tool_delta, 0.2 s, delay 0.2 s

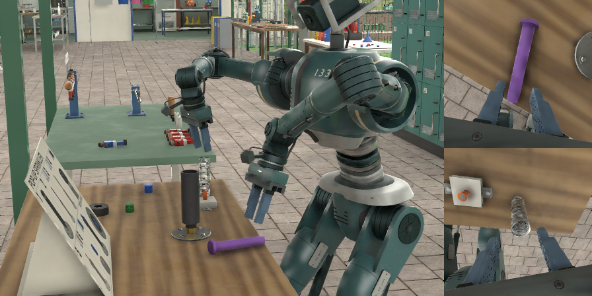R -63 456 2138, 17 98 10, -49 0 87, 52. L 71 532 1689, -31 94 -16, -47 0 88, 35. Base. Camera 608, 0 21 98, 100 1 0

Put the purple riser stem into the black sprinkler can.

R500500500 L497500512500500500500 B500500500
